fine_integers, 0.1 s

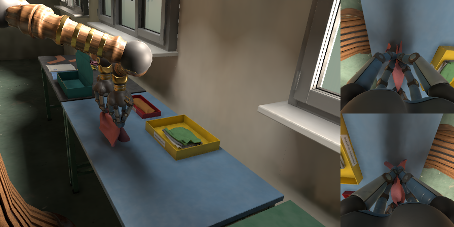R 541 -66 170, 1 0 -100, -76 65 0, 0, tips 0 -8 183, 10 1 184, 1 12 182, -13 -2 182. L 528 124 172, 1 0 -100, 66 76 1, 5, tips 0 11 180, 13 -1 180, 0 -14 178, -17 0 178. Base. Camera 104 -1315 808, 46 79 -40, 88 -48 6
54138,-6632,17013,-13110,28498,-52,43,0,-782,18271,1009,132,18356,95,1221,18213,-1344,-157,18220,52762,12425,17159,10970,29381,63,533,0,1062,17978,1296,-124,18029,-35,-1431,17814,-1686,21,17801,0,0,0

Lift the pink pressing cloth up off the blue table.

54499,-6896,18341,-12839,28561,-137,0,0,729,17558,-1057,-7,17332,38,-668,17179,574,-35,17193,53438,12171,18486,11198,29212,63,0,0,155,17509,-308,21,17150,42,-416,17203,-728,-48,17278,3,-3,1
